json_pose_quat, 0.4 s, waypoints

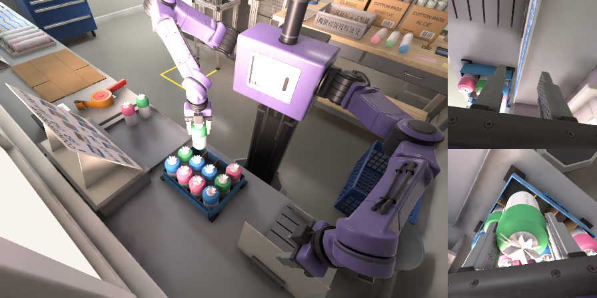R 390 -138 197, 0 -1 -100, -66 75 -1, 60. L 610 329 271, -2 -32 -95, 100 -6 0, 45. Base. Camera 829 268 808, -53 -35 -77, -59 81 5
{"right": {"position": [0.390, -0.138, 0.197], "rotation": [0.003, 0.355, -0.935, 0.004], "gripper": 0.060}, "left": {"position": [0.610, 0.329, 0.271], "rotation": [0.112, 0.718, 0.676, -0.121], "gripper": 0.045}, "base": [0.000, 0.000, 0.000]}

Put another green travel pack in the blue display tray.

{"right": {"position": [0.403, -0.019, 0.212], "rotation": [-0.001, 0.355, -0.935, 0.000], "gripper": 0.055}, "left": {"position": [0.610, 0.328, 0.271], "rotation": [0.113, 0.718, 0.676, -0.121]}}
